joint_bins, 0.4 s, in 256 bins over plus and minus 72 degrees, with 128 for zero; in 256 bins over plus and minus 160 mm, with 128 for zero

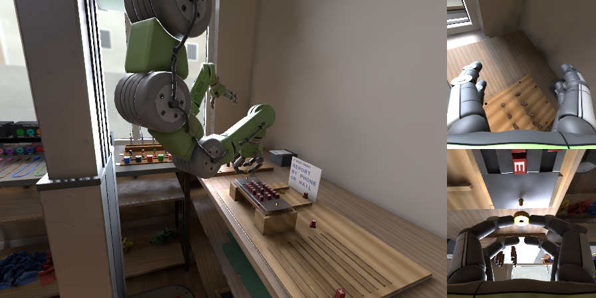R joints -30 -13 43 80 157 122 -6, 408 89 112, 0 38 -93, -100 0 0, 19, tips 18 -17 131, 18 18 131, -18 11 128, -18 -12 128. L joints 42 1 41 99 146 108 -106, 499 572 352, 59 52 -62, 78 -57 26, 126, tips 18 74 147, 18 -74 147, -18 -74 147, -18 74 147. Torso joints 756. Base. Camera 26 -619 425, 36 89 -27, 93 -36 5

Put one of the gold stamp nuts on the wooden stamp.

129 127 129 129 128 129 126 9 128 128 128 128 127 128 128 128 128 128 128 128 128 128 128 128 128 128 128 255 128 128 128 128 128 128 128 128 128 128 128 128 128 128 128 128
